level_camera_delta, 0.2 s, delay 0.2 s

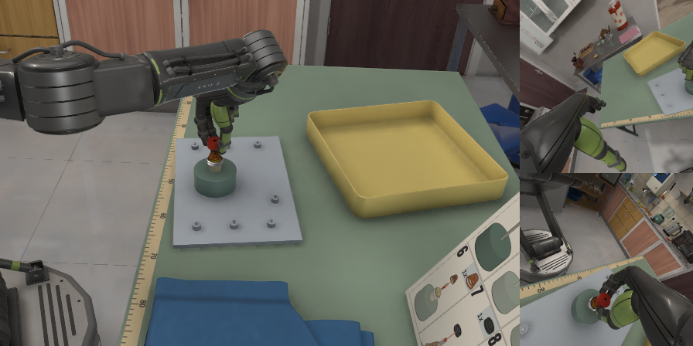R -56 570 873, 1 100 -1, -58 2 82, 21, tips 15 27 124, 24 63 126, 6 62 125, -10 40 63, -21 39 57. L -243 353 1132, 0 100 0, -93 0 -36, 96, tips 15 12 123, 21 -106 124, 4 -106 125, -13 -107 122, -28 -104 102. Base. Camera 674, 2 59 81, 100 -4 0

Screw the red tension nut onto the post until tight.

R501499498502594499485t500503499i499495499m500499500r500501499l499501499 L500500500 B500500500
